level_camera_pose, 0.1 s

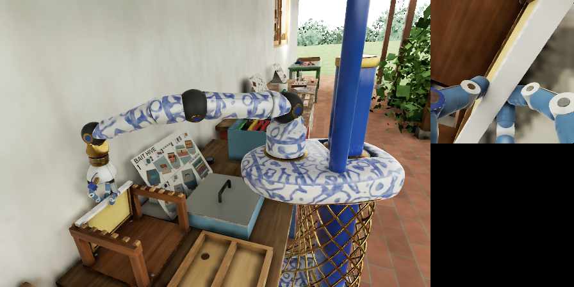R -424 477 715, -12 99 5, -91 -13 39, 14, tips 0 -22 148, 8 8 144, -7 8 144. Base. Camera 649, -3 38 92, 100 8 0
R394619429488599505409487539014t500500500i500500500m500500500 B500500500

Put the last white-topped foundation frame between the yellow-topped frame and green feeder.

R395612428488599505409487539000t500515494i497491497m503491497
